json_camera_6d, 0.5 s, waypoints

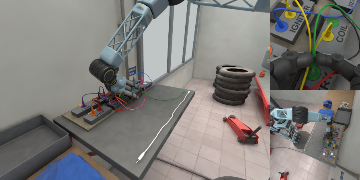R -75 11 795, 23 33 91, 96 5 -26, 1, tips 0 -15 158, 30 95 176, 0 9 161, -30 94 176. Base. Camera 378, -5 -92 -39
{"arm": {"position": [-0.075, 0.011, 0.795], "rotation": [0.134, -0.941, 0.310, 0.965, 0.052, -0.259], "gripper": 0.001, "thumb": [0.000, -0.015, 0.158], "index": [0.030, 0.095, 0.176], "middle": [0.000, 0.009, 0.161], "ring": [-0.030, 0.094, 0.176]}, "base": [0.000, 0.000, 0.000]}

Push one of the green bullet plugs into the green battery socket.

{"arm": {"position": [-0.076, 0.015, 0.792], "rotation": [0.133, -0.941, 0.310, 0.965, 0.052, -0.259], "gripper": 0.000, "thumb": [0.000, -0.002, 0.151], "index": [0.030, 0.095, 0.176], "middle": [0.000, -0.010, 0.148], "ring": [-0.030, 0.095, 0.176]}, "base": [0.000, 0.000, 0.000]}
